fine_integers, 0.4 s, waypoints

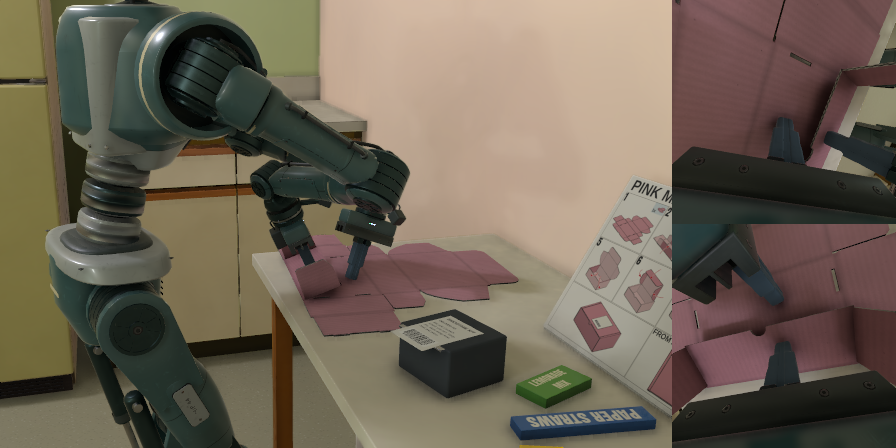R 345 -20 808, 41 -7 -91, -33 -94 -8, 0. L 421 -47 796, -38 -8 -92, -91 22 36, 0. Base. Camera -373 -1259 1320, 51 82 -28, 85 -53 1
34462,-2048,80845,-30182,5392,-6618,0,42095,-4731,79607,17464,-21560,-2607,0,0,0,0

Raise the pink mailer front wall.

33470,-3030,84328,-30199,4853,-5572,0,41497,-4490,78296,17391,-21413,-2863,80,36,4,1
